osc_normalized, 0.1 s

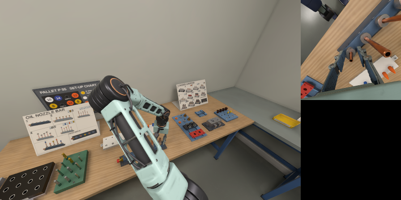R 393 -130 78, 0 0 -100, 53 85 0, 42. Base. Camera 2 102 740, 77 -31 -55, -37 -93 0

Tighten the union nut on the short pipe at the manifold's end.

[-0.003, 0.001, 0.000, 0.001, -0.005, 0.344, 0.39, 0.000, 0.000, 0.000]
